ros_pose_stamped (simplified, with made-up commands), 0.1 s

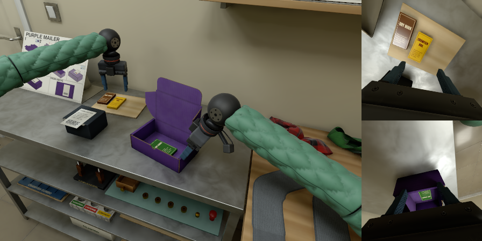R 763 -3 75, 10 41 -91, -97 23 0, 75. L 973 426 114, 0 0 -100, 33 -94 0, 81. Base. Camera 242 -136 563, 78 26 -57, 35 -94 5
right_pose: {position: {x: 0.7634, y: -0.0028, z: 0.0750}, orientation: {x: -0.605, y: 0.766, z: 0.134, w: 0.170}}
right_gripper: {position: 0.0750}
left_pose: {position: {x: 0.9726, y: 0.4265, z: 0.1140}, orientation: {x: 0.986, y: 0.167, z: -0.002, w: 0.000}}
left_gripper: {position: 0.0809}
base: {forward: 0.0000, left: 0.0000, turn_left: 0.000}

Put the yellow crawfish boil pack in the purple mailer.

right_pose: {position: {x: 0.7638, y: -0.0014, z: 0.0619}, orientation: {x: -0.606, y: 0.767, z: 0.129, w: 0.165}}
right_gripper: {position: 0.0751}
left_pose: {position: {x: 0.9843, y: 0.4388, z: 0.1129}, orientation: {x: 0.991, y: 0.133, z: -0.002, w: 0.001}}
